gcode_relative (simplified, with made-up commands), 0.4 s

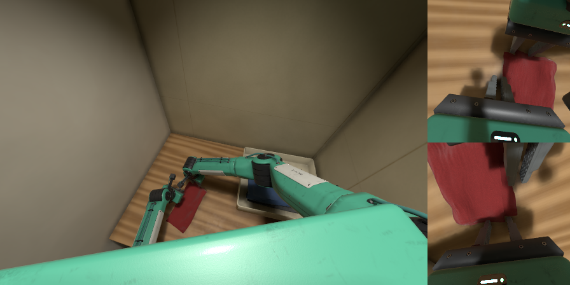R 540 32 14, 3 -2 -100, 62 79 0, 36. L 500 122 16, 42 -32 -85, -61 -79 0, 11. Base. Head -9 52. Camera 128 -11 906, 61 -9 -79, -15 -99 0

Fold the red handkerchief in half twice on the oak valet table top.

T1 G91 G1 X-0.3 Y-0.5 Z-0.9 A-0.6 B0.2 C0.0 S33.0
T2 G91 G1 X0.0 Y0.0 Z0.0 A0.0 B0.0 C0.0 S10.8
